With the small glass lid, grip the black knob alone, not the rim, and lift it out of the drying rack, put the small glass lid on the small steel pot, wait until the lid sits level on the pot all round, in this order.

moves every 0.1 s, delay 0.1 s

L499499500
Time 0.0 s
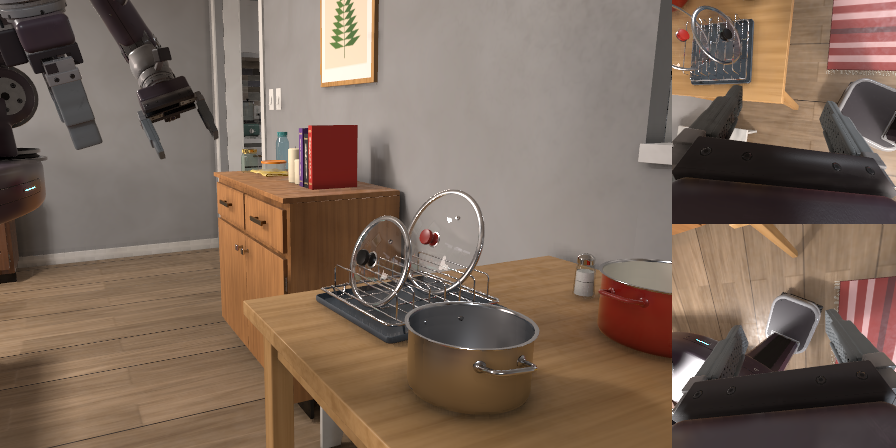C511 R428503413511592537551527418094e365412399 L435512509548577458413533463094e373415506

B503498494
R499499499 B511492480
B521485462
B527480448
R505502496 B530478443
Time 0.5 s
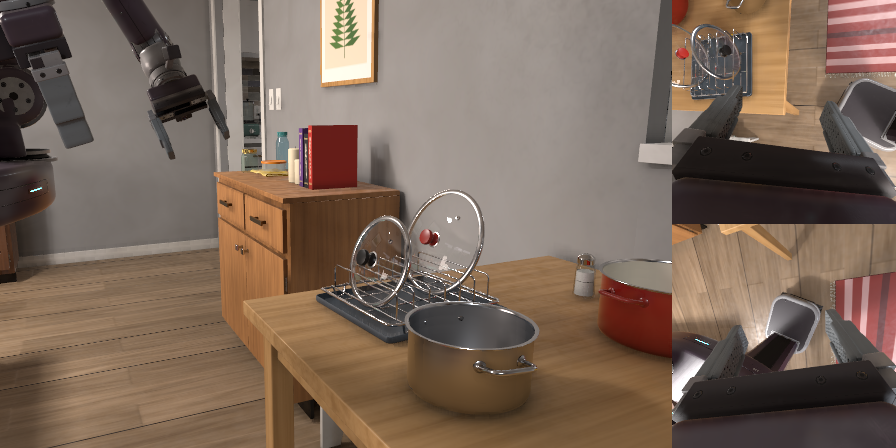C511 R430502404515592536545526415094e367412395 L444512499545577454411534469094e380415501

B527480448
L498499500 B521485461
B511493479
hold
hold
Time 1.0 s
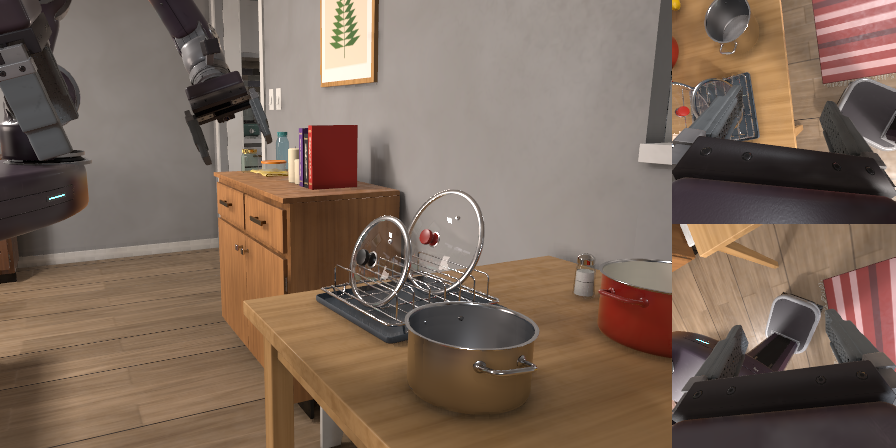C511 R436503384519592535533527410094e371412384 L463512476538577449407533482094e401415487

hold
hold
hold
hold
hold
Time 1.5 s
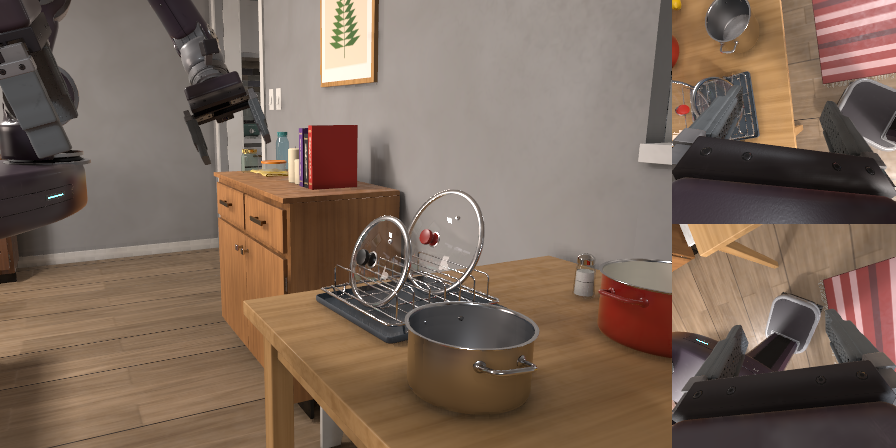C511 R436503385519592534533527410094e371412384 L463512477538577449407533482094e401415487

hold
L503503501502501498460
L509508502504503496460
L517514505507506493473
L524519508510507491500
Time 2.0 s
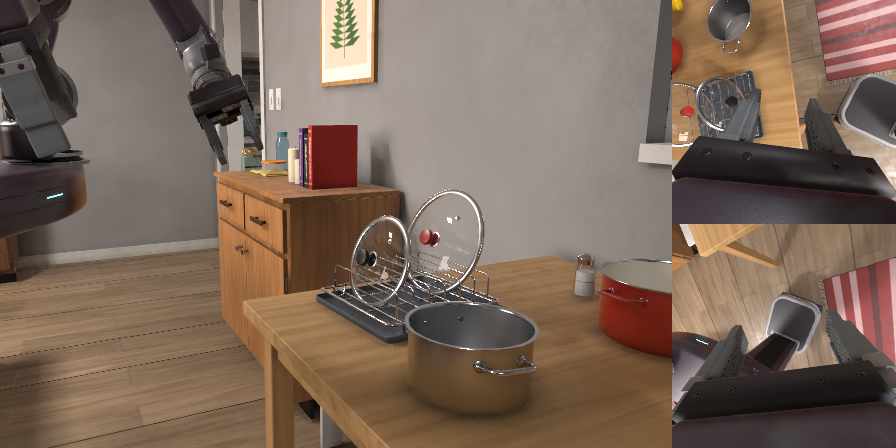C511 R435503385519592534533527410094e371412384 L465515478539577451408537486050e403416488

L528522510512508489500
L530523511513509489500
L530523511514509489500
L530523511515509489500
L529523511515509489500
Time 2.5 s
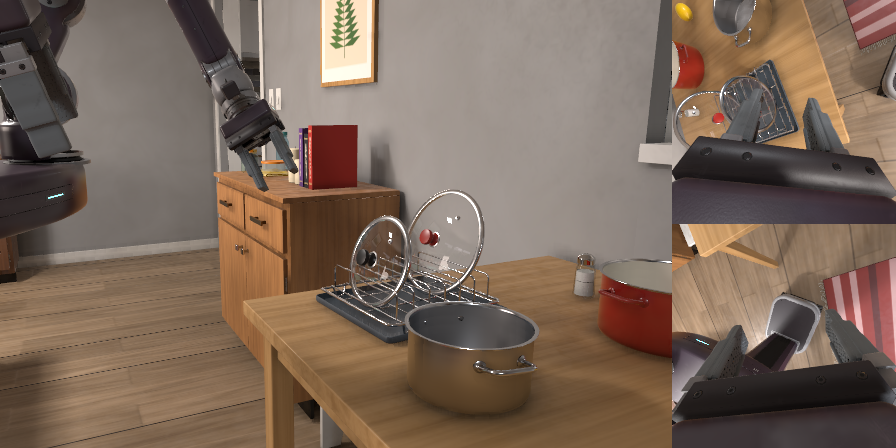C511 R435503385519592534533527410094e371412384 L480527483547579461416554510050e416423492

L529522510515509490500
L528522509515510490500
L527522508515510491500
L525521507516509491500
L523520506516508492500
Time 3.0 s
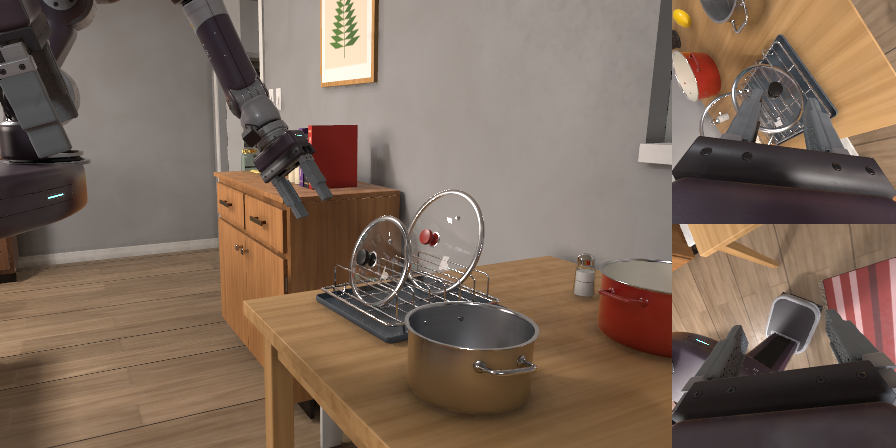C511 R435503385519592534533527410094e371412384 L496539488554580473430560539050e428434493

L519518503514508493500
L515514502512507494500
L510510500510505495500
L505505500506503497500
L502501500503502498500
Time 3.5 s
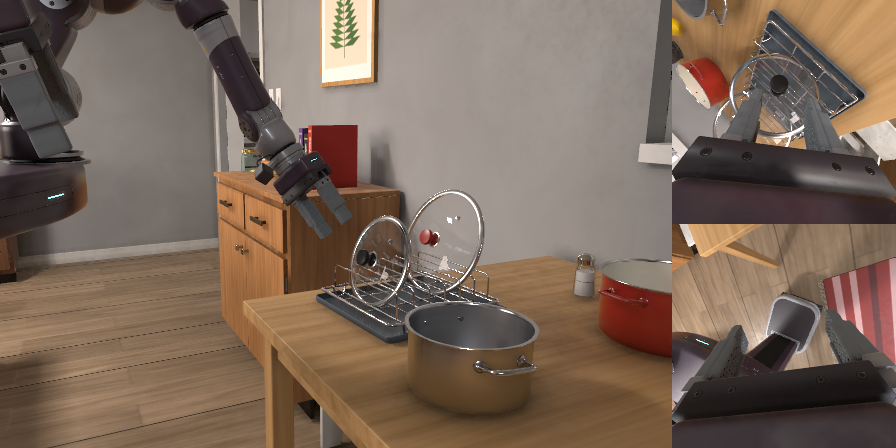C511 R436503385519592534533527410094e371412384 L504548489559579483442556559050e432444490

hold
hold
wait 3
L499498499
hold
L499498500
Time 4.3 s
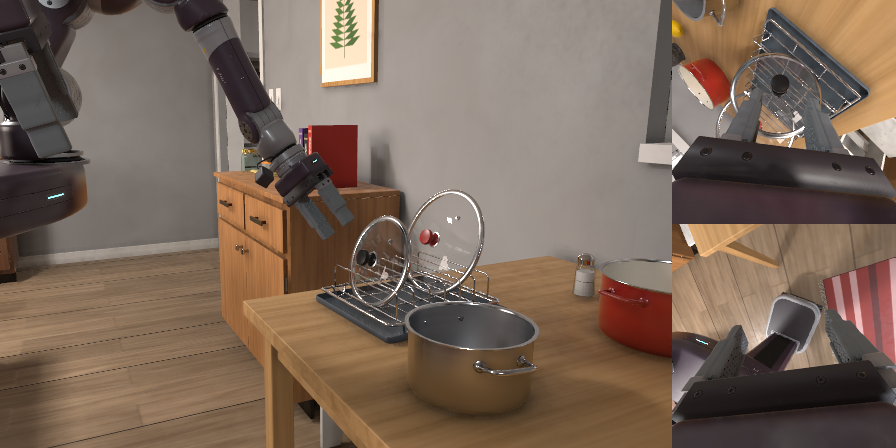C511 R435503385519592534533527410094e371412384 L505548489560578484444556561050e432445490

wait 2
L504504498
L511509496500499500500
L517517494
L520521494
L519523494
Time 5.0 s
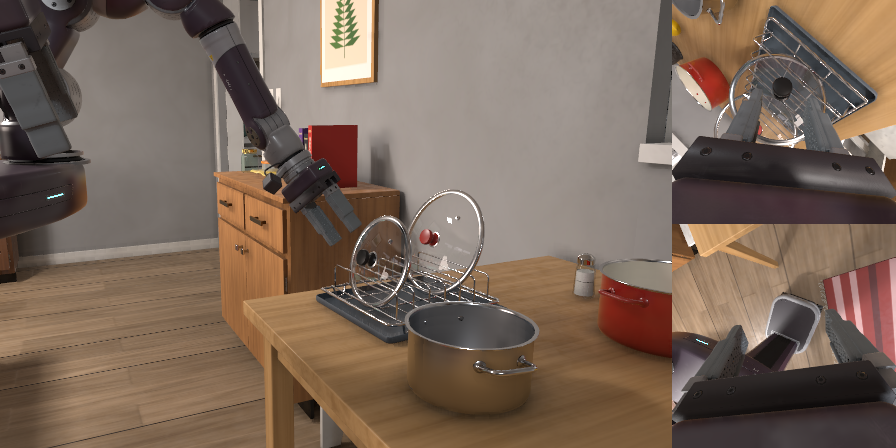C511 R435503385519592534533527410094e371412384 L509552488560579484443556560050e436449489

L516520496
L511514497
L506508498
L502503499
hold
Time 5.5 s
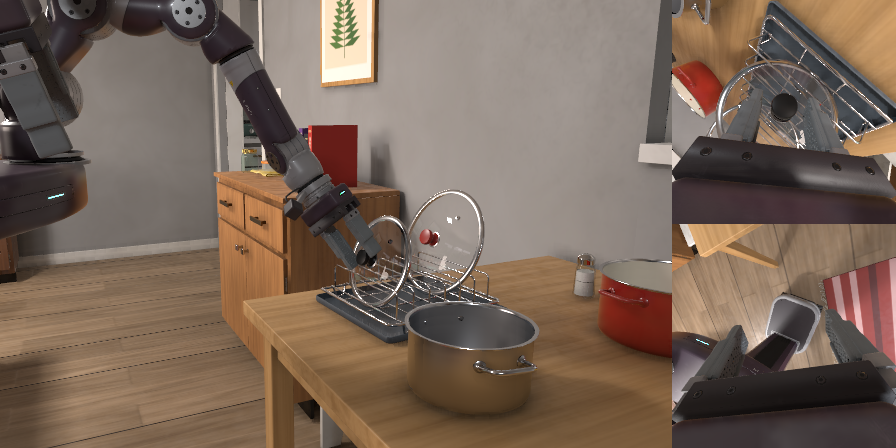C511 R436503385519592534533527410094e371412384 L517561485560579484443556560050e442459488

hold
L500499500500500500460
L500499500500500500460
L499499500500500500460
L498499499500500500490
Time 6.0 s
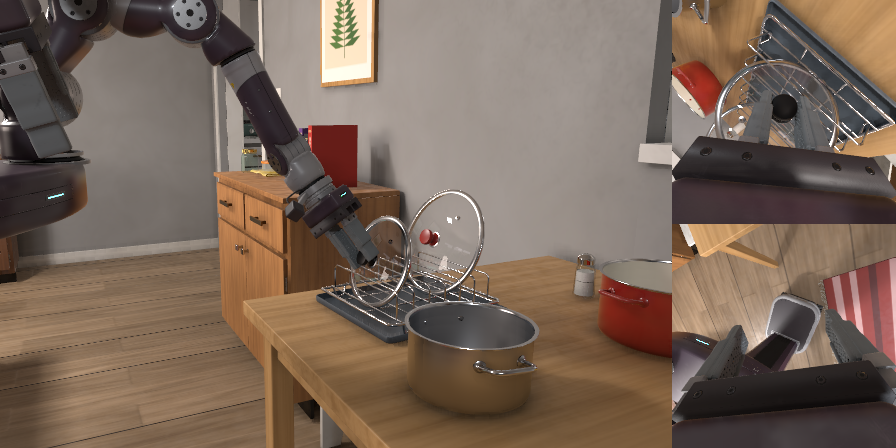C511 R435503385519592534533527410094e371412384 L517562485560579484443556560029e443460488

L499498499500500500490
L500494500501500500490
L501488501
L502477502500500499500
L503468502
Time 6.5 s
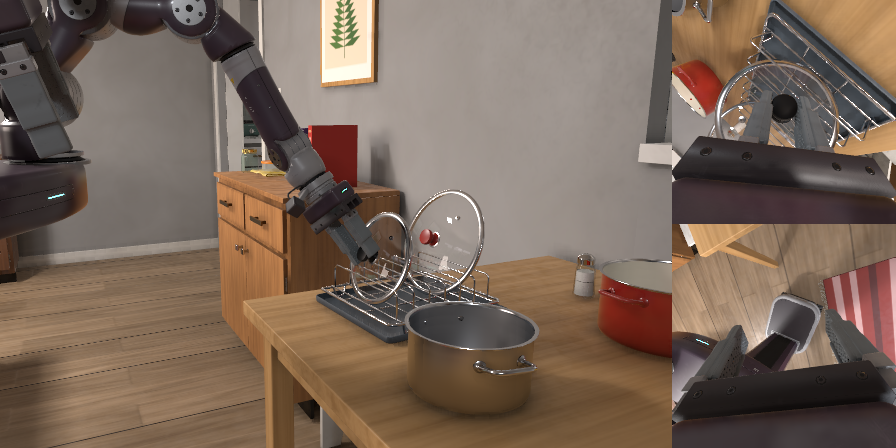C511 R436503385519592534533527410094e371412384 L517559486559579485442555561029e443458488

L505462501
L507463498498499500500
L510469488494494501500
L512477479489490502500
L513484474486488502500
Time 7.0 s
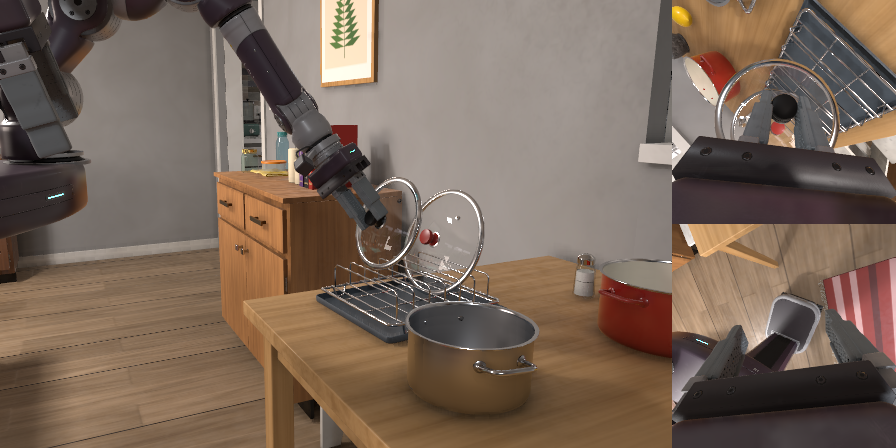C511 R435503385519592534533527410094e371412384 L521542483559579483439558554029e441445487

L512489473485488502500
L511492474485488502500
L510493475485487502500
L510494474485487503500
L510496474485488503500
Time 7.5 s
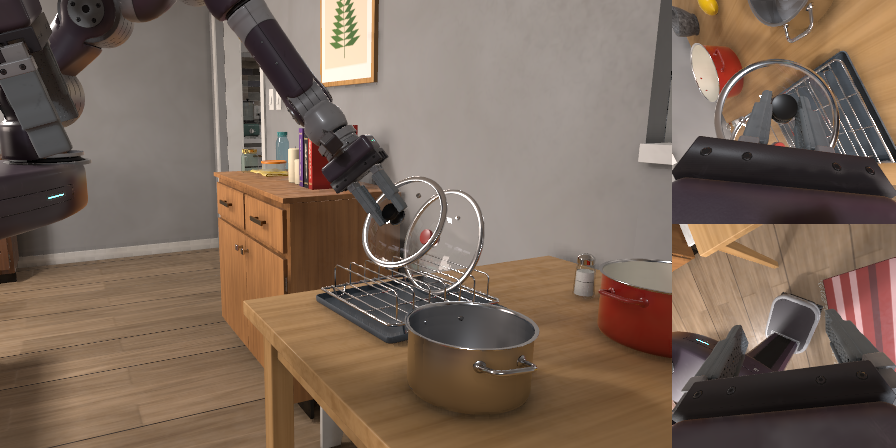C511 R435503385519592534533527410094e371412384 L527538469560576475426565521029e445444482

L511497473485488503500
L511497474486488504500
L511497474486488504500
L510497474485488504500
L510498475485488505500
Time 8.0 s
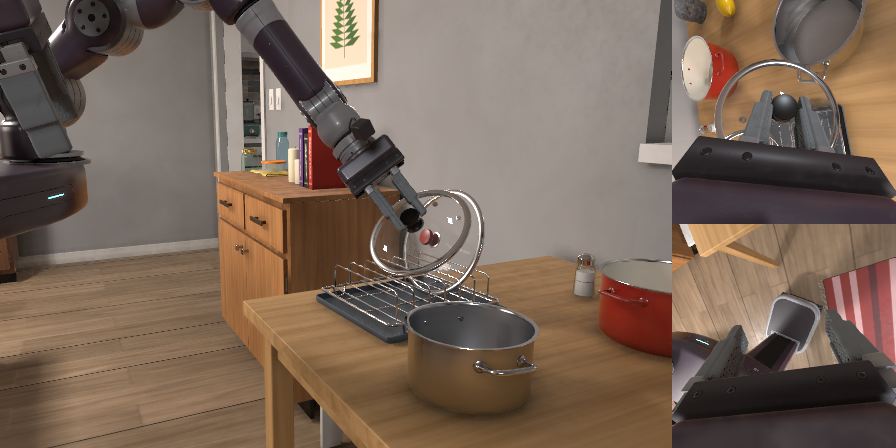C511 R436503385519592534533527410094e371412384 L533538455560573468421559487029e448447476

L510499475485489505500
L511499474485488505500
L510499474485488505500
L510499474485489506500
L510500474485489506500
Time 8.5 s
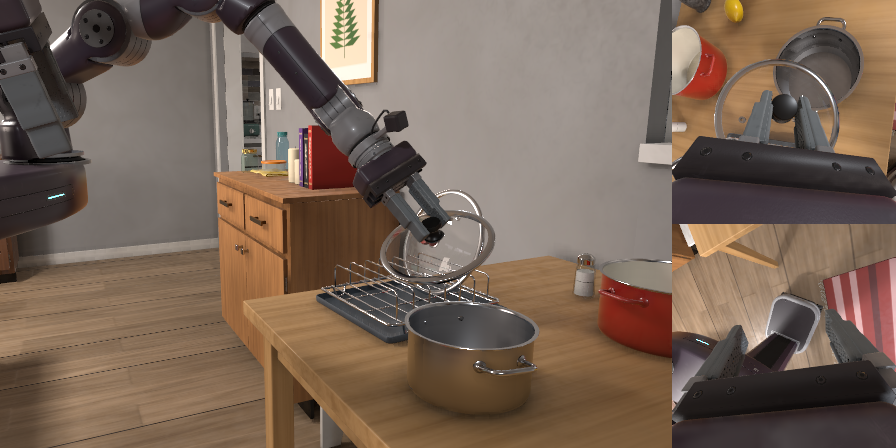C511 R436503385519592534533527410094e371412384 L539539441560570461421543455029e452452471

L511501475485489506500
L511501475485489506500
L511502475485489507500
L510502475485489507500
L509502477486490507500
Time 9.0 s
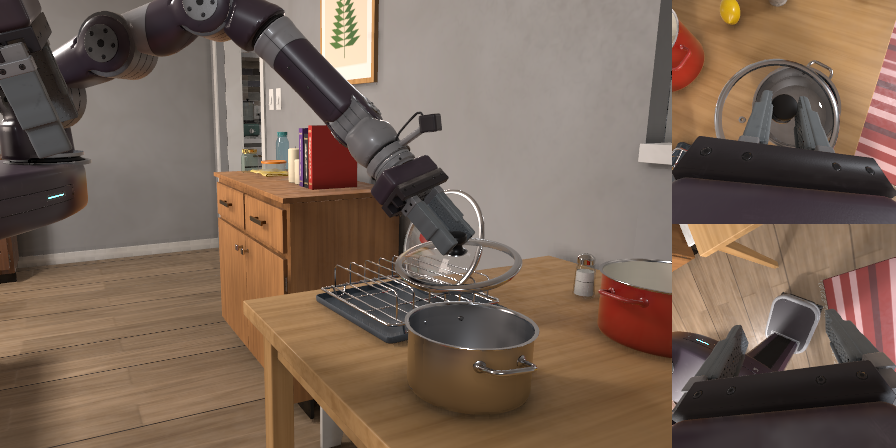C511 R435503385519592534533527410094e371412384 L545540428559567454428516432029e456460465

L508503480488491506500
L506502486491494504500
L504501492495496502500
L502498497497498501500
hold
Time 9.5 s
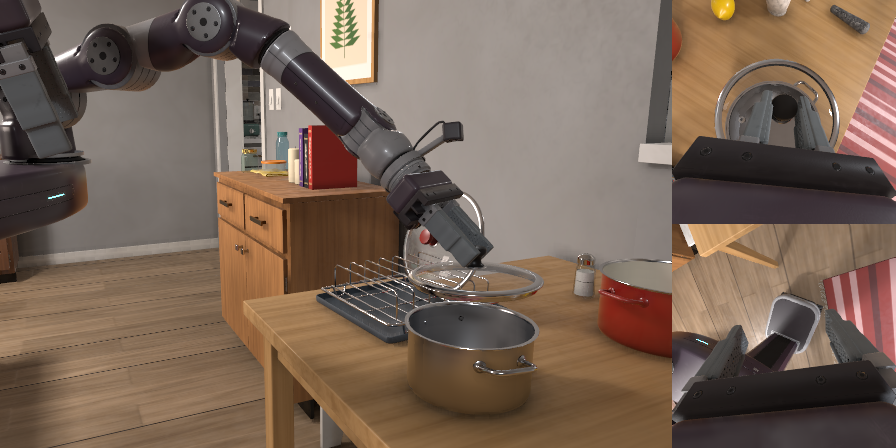C511 R436503385519592534533527410094e370412384 L549542419559564450436498423029e458467462

L499498501
hold
L499499501
L498504501501500500500
L498511502503500500500
L497519502503500501500
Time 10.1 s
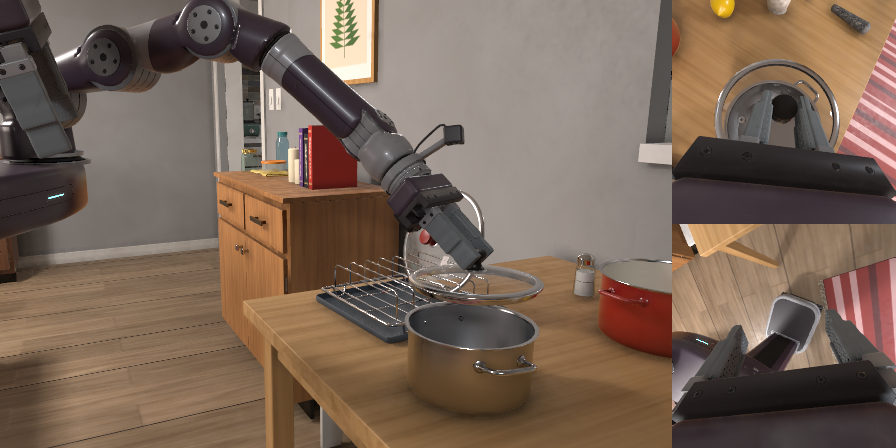C511 R435503385519592534533527410094e371412384 L549544420558565451437498423029e458468461

L497523502502500501500
L498521501501500500500
L499516501
L498511501
L498509501
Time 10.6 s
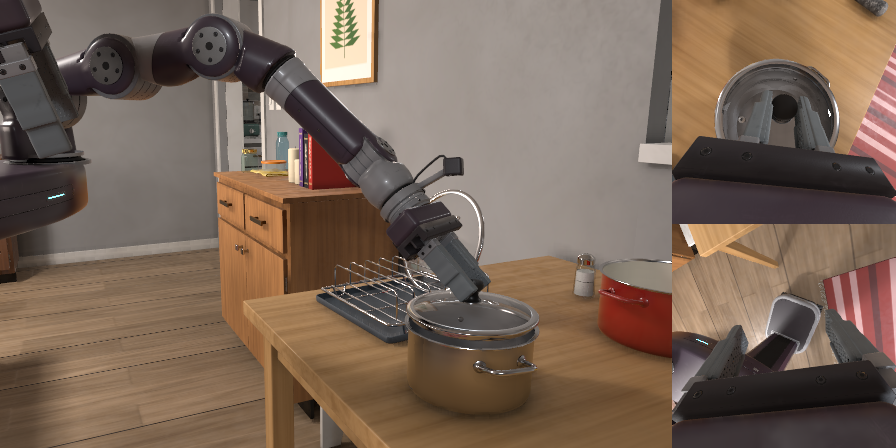C511 R436503385519592534533527410094e371412384 L548555420558567453436500423029e460475461

L499505500
L499504500
hold
hold
hold
L499500501
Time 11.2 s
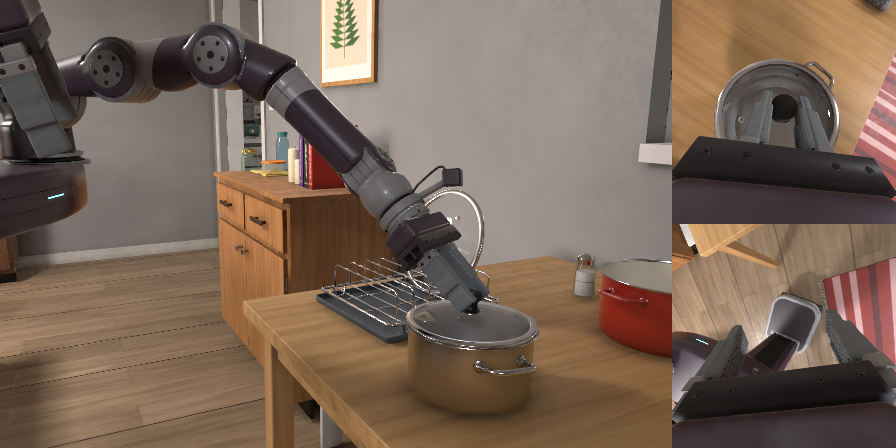C511 R435503385519592534533527410094e371412384 L548558420558566453437500423029e460478460

L499501500
hold
hold
L499502500500500500532
hold
hold
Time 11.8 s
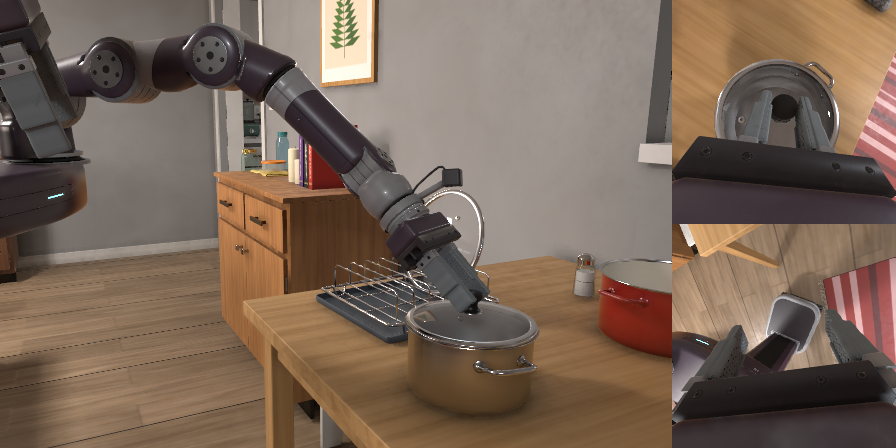C511 R435503385519592534533527410094e371412384 L548558420558566453437500423046e460478460

hold
L497495502
L495490504
L492481506
L487472509
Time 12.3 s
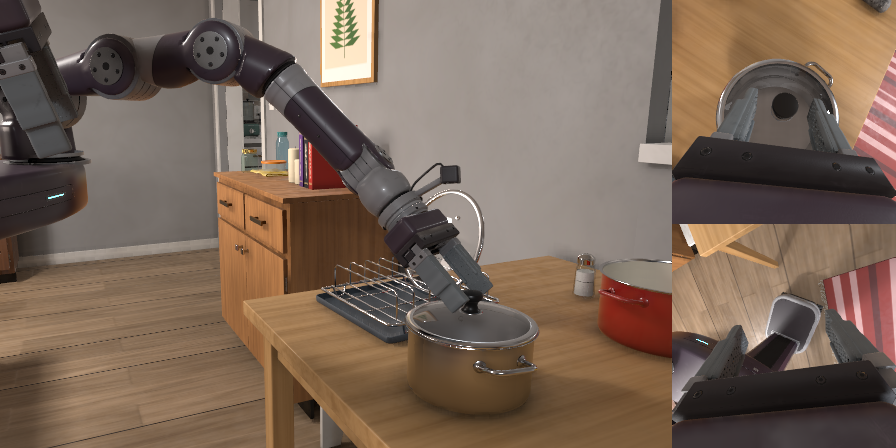C511 R435503385519592534533527410094e371412384 L547556421558566453437500423061e460477461

L485464511
L484460512
L485460511
L486461511
L488468509
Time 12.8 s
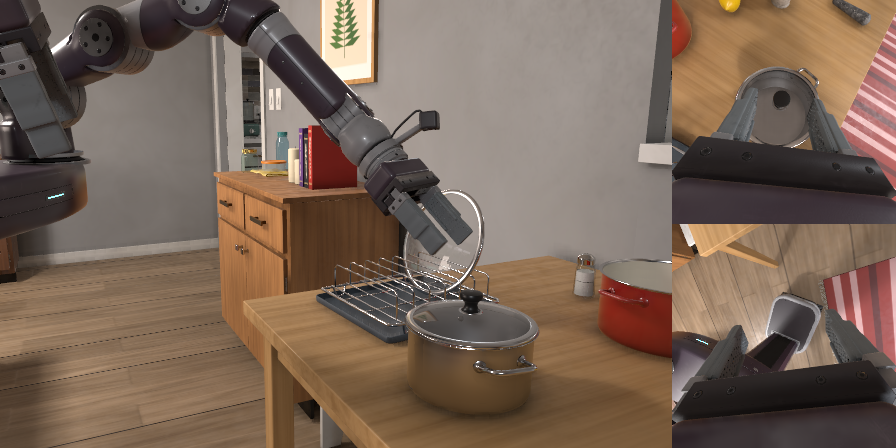C511 R435503385519592534533527410094e371412384 L541537426559566453437501423061e454458464

L491477506
L494487504
L497494502
hold
hold
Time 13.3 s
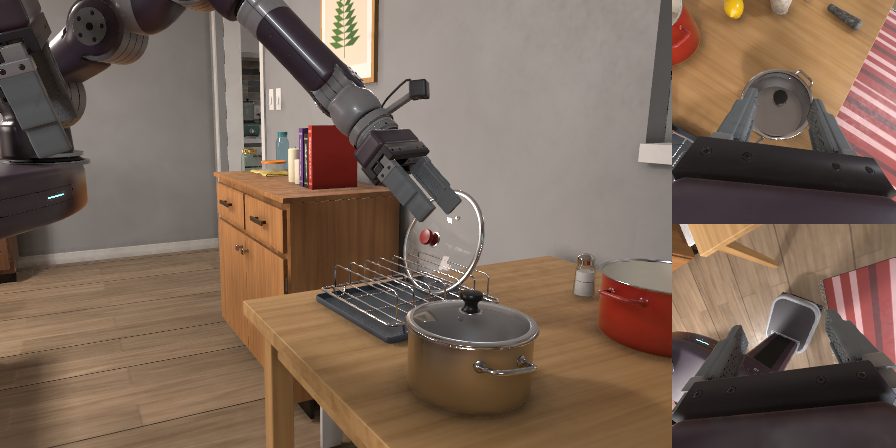C511 R435503385519592534533527410094e371412384 L538529429558566453437500423061e450449466

hold
hold
hold
hold
hold
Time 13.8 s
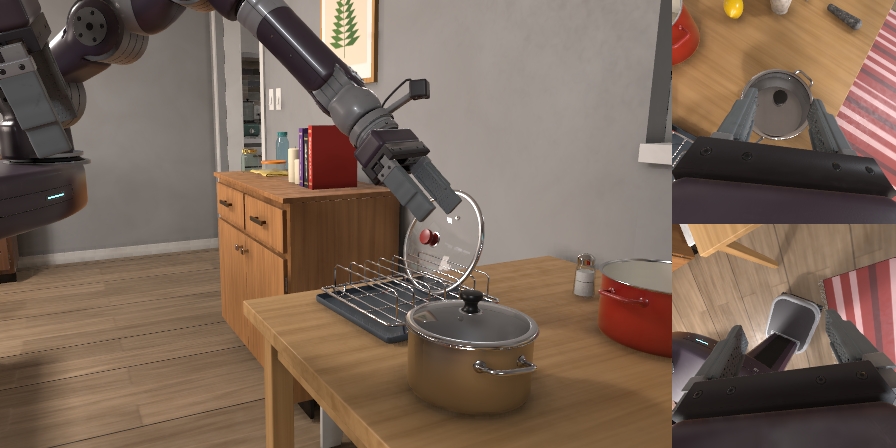C511 R435503385519592534533527410094e371412384 L538529429558566453437500423061e450449466

hold
hold
hold
hold
hold
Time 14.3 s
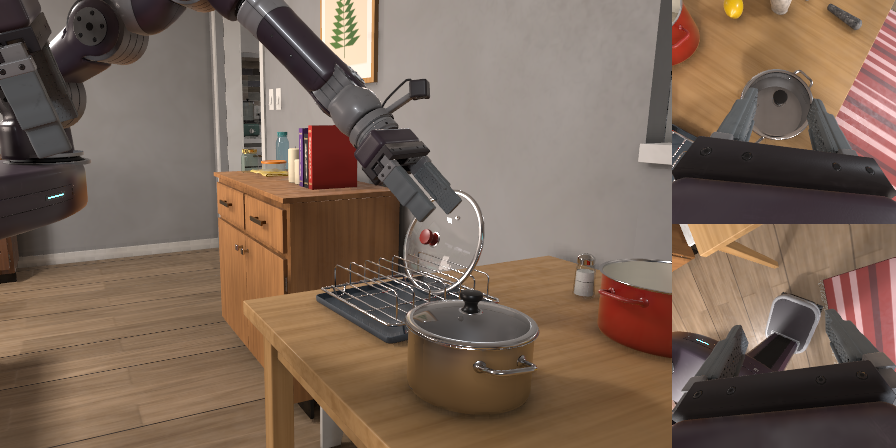C511 R435503385519592534533527410094e371412384 L538529429558566453437500423061e450449466

hold
hold
hold
hold
hold
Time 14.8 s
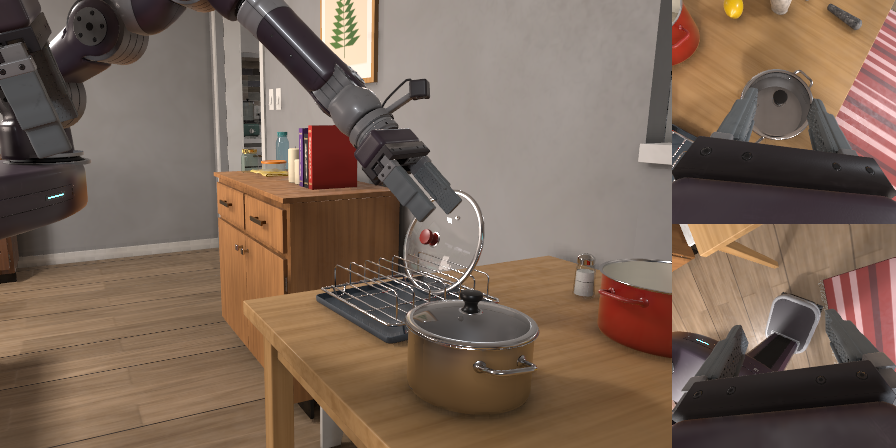C511 R435503385519592534533527410094e371412384 L538529429558566453437500423061e450449466

done
